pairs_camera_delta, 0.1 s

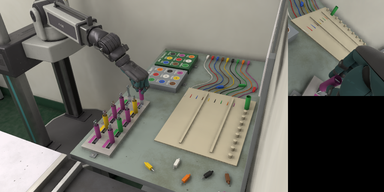R -13 -26 1136, 8 82 57, 89 20 -41, 12, tips 15 33 122, 23 60 122, 5 59 123, -8 29 64, -17 31 57. Base. Camera 1517, -7 -82 -57

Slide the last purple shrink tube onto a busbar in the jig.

position x=+1 y=+14 z=+11 rotation rx=+0.0 ry=+0.1 rz=+0.0 grip=-12 thumb thumb_x=+0 thumb_y=+7 thumb_z=-2 index index_x=-1 index_y=-3 index_z=+0 middle middle_x=+0 middle_y=-3 middle_z=-1 ring ring_x=+0 ring_y=+0 ring_z=-1 little little_x=+1 little_y=+0 little_z=+1 | base forward=+0 left=+0 turn_left=+0.0
